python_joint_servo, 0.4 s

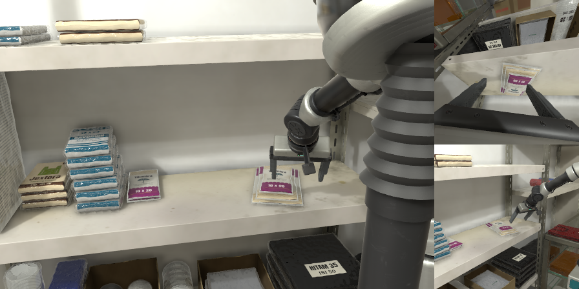R joints -11 -1 -5 125 -42 25 60, 524 -21 1203, 61 -21 -76, 33 94 0, 112. Torso joints 281. Camera -356 350 1602, 94 -16 -31, -18 -98 -2
arm.servo_j([-0.198, -0.024, -0.085, 2.179, -0.739, 0.434, 1.044])
arm.gripper.move(0.112)
torso.move(0.281)

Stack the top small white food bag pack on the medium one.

arm.servo_j([-0.201, -0.075, -0.079, 2.226, -0.735, 0.452, 1.044])
